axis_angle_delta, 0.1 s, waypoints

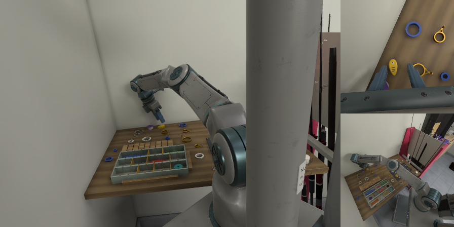R 740 -232 58, -5 -35 -93, -99 14 0, 43. Base. Camera -170 331 485, 77 -53 -35, -60 -79 -12

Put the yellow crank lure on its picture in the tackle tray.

position: 0.1 0.0 0.0; rotation: -0.48 0.00 0.88 0.3
base: 0.0 0.0 0.0
